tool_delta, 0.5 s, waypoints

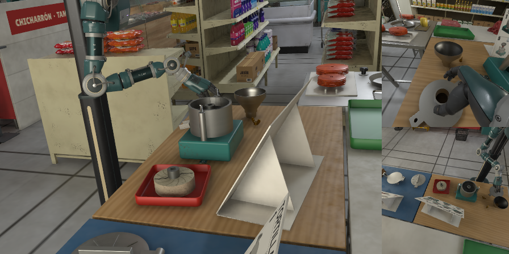R 33 507 1672, 29 87 41, 81 0 -58, 78, tips 15 0 124, 24 93 126, 7 93 125, -10 41 65, -21 39 60. Base. Camera 588, -3 36 93, 100 9 0

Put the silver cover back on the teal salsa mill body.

R480500533500500501500t500500500i500500500m500500500r500500500l501500499 B500500500
